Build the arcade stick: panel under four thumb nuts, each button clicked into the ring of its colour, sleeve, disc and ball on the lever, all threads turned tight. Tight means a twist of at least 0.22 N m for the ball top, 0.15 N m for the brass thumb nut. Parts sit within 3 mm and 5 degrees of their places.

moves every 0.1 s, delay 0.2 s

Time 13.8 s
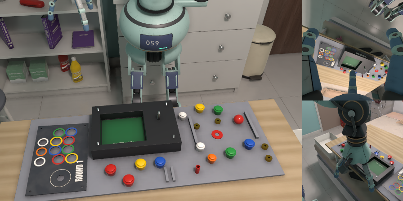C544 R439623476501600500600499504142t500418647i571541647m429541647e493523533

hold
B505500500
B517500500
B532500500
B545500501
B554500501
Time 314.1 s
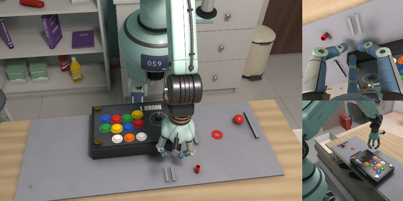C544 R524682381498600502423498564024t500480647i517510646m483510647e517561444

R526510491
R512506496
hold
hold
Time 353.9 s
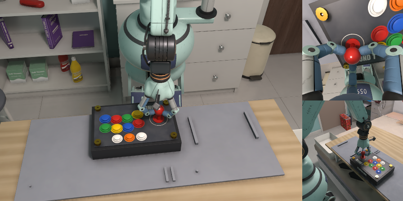C544 R507676418500600500436500577029t500477631i519512632m481511632e508539463

R500500500500522500500
hold
hold
Rt500504498i493497497m507495496
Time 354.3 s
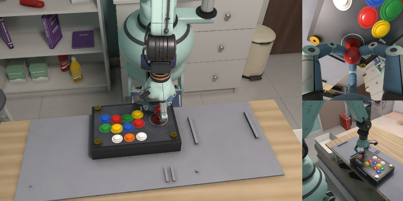C544 R507676418500600500480500598029t500477631i519511632m481511632e508539463

Rt500501499i497499499m502498499
Rt500499500i501500500m499501500
R500500500500497500500t500497500i503502500m497502500
R500500500500478500500t500495500i504503500m496503500
R500500500500456500500t500494501i505503500m494503500
R500500500500445500500t500497500m496502500
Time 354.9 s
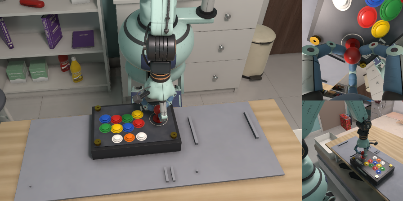C544 R507676418500600500475500597033t500475632i521513632m479512632e508539463

R500500500500444500500t500499500
R500500500500444500500
R500500500500444500500
R500500500500444500500
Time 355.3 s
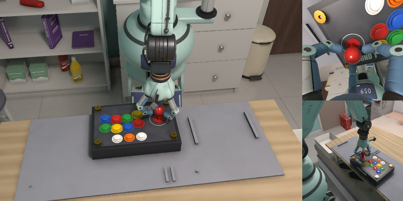C544 R507676418500600500419500559043t500471632i525515632m475515632e508539463

R500500500500444500500
R500500500500445500500
R500500500500444500500
R500500500500444500500
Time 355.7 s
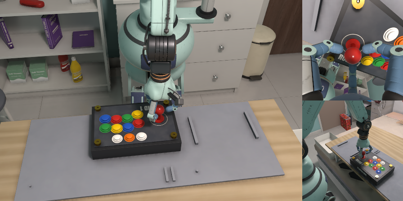C544 R507676418500600500405500469043t500471632i525515632m475515632e508539463

R500500500500444500500
R500500500500444500500
R500500500500444500500
R500500500500444500500
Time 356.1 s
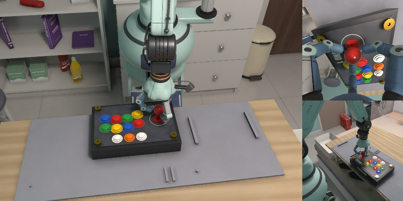C544 R507676418500600500459500409043t500471632i525515632m475515632e508539463

R500500500500445500500
R500500500500445500500
R500500500500444500500
R500500500500445501500
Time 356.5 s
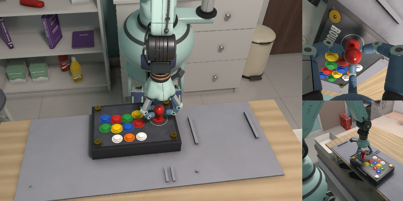C544 R507676418500600500530500405043t500471632i525515632m475515632e508539463

R500500500500444501500
R500500500500444500500
R500500500500444500500
R500500500500445500500
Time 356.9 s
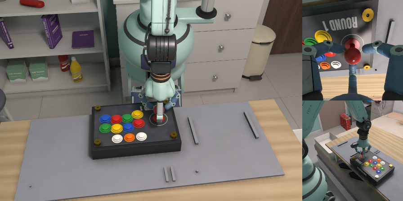C544 R507676418500600500595500469043t500471632i525515632m475515632e508539463

R500500500500444500500
R500500500500444500500
R500500500500444500500
R500500500500444500500
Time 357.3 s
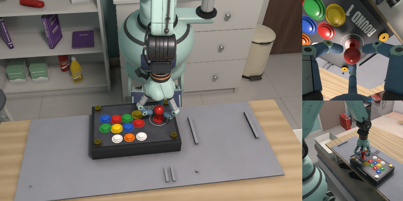C544 R507676418500600500587500549043t500471632i525515632m475515632e508539463

R500500500500448500500
R500500500499467500500
hold
hold
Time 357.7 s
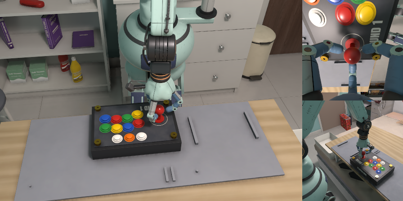C544 R507676418500600501534499594043t500471632i525515632m475515632e508539463

hold
Rt500506500i496497500m504498500
Rt500506500
Rt500505500m504498500
Rt500503500i496498500m504497500
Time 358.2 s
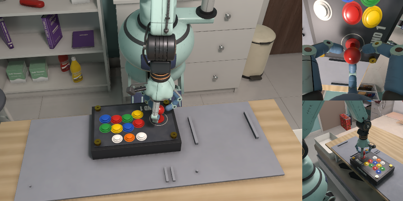C544 R507676418500600500524500597039t500473632i524514632m476514632e508539463

Rt500497500i496498500m504497500
R500500500i496498500m504497500
Rt500500499i499499499m502499499
Rt500505499i495497497m505497497
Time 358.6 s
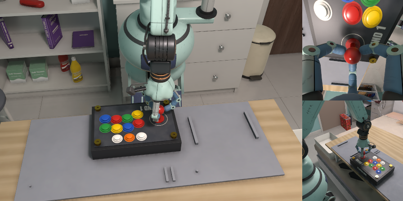C544 R507676418500600500525500597032t500475632i520512633m480511633e508539463

Rt500508497i491495494m509495494
Rm510495494
R500500500500512500500m509495494
R500499500500534500500i491495495
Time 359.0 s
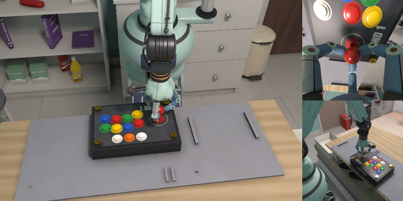C544 R507676418500600500525500597029t500477631i519511632m481511632e508539463

R500499500501550500500
R500499500501555500500
R500499500500556500500i491496495
R500499500500555500500
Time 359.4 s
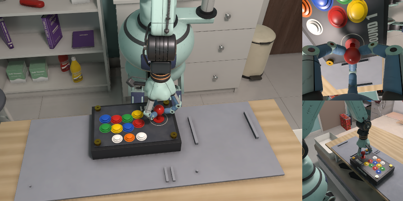C544 R507676418500600500571500571029t500477631i519511632m481511632e508539463

R499499500500557500500
R499500500500557500500
R500499500500556499500
R500499500500557499500
